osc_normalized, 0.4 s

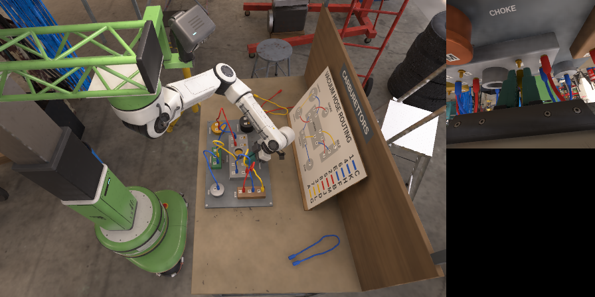R 642 116 87, -64 -1 -77, 1 -100 0, 12. Base. Camera 591 -494 1125, -5 55 -84, 100 0 -7

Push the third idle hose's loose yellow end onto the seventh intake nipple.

[0.002, 0.000, -0.079, -0.003, 0.006, 0.000, 1.00, 0.000, 0.000, 0.000]
